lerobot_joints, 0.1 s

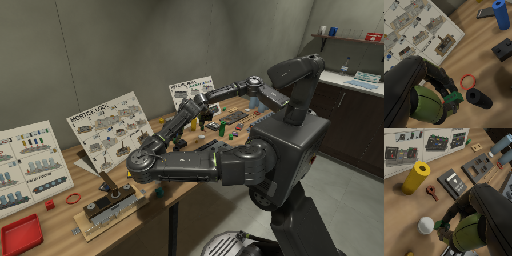R joints 102 18 -111 86 76 -100 133, 539 -151 103, -1 0 -100, 37 -93 0, 1, tips 16 36 123, 16 59 124, 7 46 63, -10 43 56, -22 41 51. L joints 77 43 -66 124 54 -97 71, 458 134 165, 0 0 -100, -100 1 0, 9, tips 15 -34 124, 24 -57 125, 5 -58 125, -10 -43 56, -22 -41 51. Torso joints 361. Base. Camera -161 686 703, 59 -63 -50, -70 -71 7
{"right_j1.pos": 101.7, "right_j2.pos": 18.4, "right_j3.pos": -110.5, "right_j4.pos": 85.7, "right_j5.pos": 75.7, "right_j6.pos": -100.1, "right_j7.pos": 133.0, "right_grip.pos": 1, "right_thumb_x.pos": 16.0, "right_thumb_y.pos": 35.9, "right_thumb_z.pos": 123.2, "right_index_x.pos": 16.5, "right_index_y.pos": 59.1, "right_index_z.pos": 124.1, "right_middle_x.pos": 6.7, "right_middle_y.pos": 45.5, "right_middle_z.pos": 62.8, "right_ring_x.pos": -10.4, "right_ring_y.pos": 43.3, "right_ring_z.pos": 55.6, "right_little_x.pos": -21.8, "right_little_y.pos": 41.4, "right_little_z.pos": 50.9, "left_j1.pos": 76.8, "left_j2.pos": 43.4, "left_j3.pos": -65.9, "left_j4.pos": 124.5, "left_j5.pos": 53.7, "left_j6.pos": -97.2, "left_j7.pos": 70.6, "left_grip.pos": 9, "left_thumb_x.pos": 15.4, "left_thumb_y.pos": -34.2, "left_thumb_z.pos": 124.2, "left_index_x.pos": 24.1, "left_index_y.pos": -57.5, "left_index_z.pos": 125.2, "left_middle_x.pos": 5.4, "left_middle_y.pos": -58.3, "left_middle_z.pos": 125.0, "left_ring_x.pos": -10.3, "left_ring_y.pos": -42.8, "left_ring_z.pos": 56.2, "left_little_x.pos": -21.9, "left_little_y.pos": -41.4, "left_little_z.pos": 51.3, "t1.pos": 360.5, "forward.pos": 0.0, "left.pos": 0.0, "turn_left.pos": 0.0}

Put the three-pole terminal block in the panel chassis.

{"right_j1.pos": 101.6, "right_j2.pos": 17.9, "right_j3.pos": -110.6, "right_j4.pos": 85.3, "right_j5.pos": 75.7, "right_j6.pos": -100.2, "right_j7.pos": 133.0, "right_grip.pos": 0, "right_thumb_x.pos": 18.4, "right_thumb_y.pos": 52.7, "right_thumb_z.pos": 117.1, "right_index_x.pos": 18.8, "right_index_y.pos": 43.5, "right_index_z.pos": 117.8, "right_middle_x.pos": 6.7, "right_middle_y.pos": 44.7, "right_middle_z.pos": 63.5, "right_ring_x.pos": -10.6, "right_ring_y.pos": 43.7, "right_ring_z.pos": 55.4, "right_little_x.pos": -21.4, "right_little_y.pos": 41.4, "right_little_z.pos": 50.9, "left_j1.pos": 76.6, "left_j2.pos": 43.8, "left_j3.pos": -65.8, "left_j4.pos": 124.5, "left_j5.pos": 53.8, "left_j6.pos": -96.8, "left_j7.pos": 70.4, "left_grip.pos": 0, "left_thumb_x.pos": 19.0, "left_thumb_y.pos": -54.3, "left_thumb_z.pos": 117.2, "left_index_x.pos": 21.6, "left_index_y.pos": -45.5, "left_index_z.pos": 120.3, "left_middle_x.pos": 5.2, "left_middle_y.pos": -51.0, "left_middle_z.pos": 121.7, "left_ring_x.pos": -10.6, "left_ring_y.pos": -42.3, "left_ring_z.pos": 55.7, "left_little_x.pos": -21.1, "left_little_y.pos": -40.5, "left_little_z.pos": 52.0, "t1.pos": 360.5, "forward.pos": -2.8, "left.pos": -24.4, "turn_left.pos": -0.1}
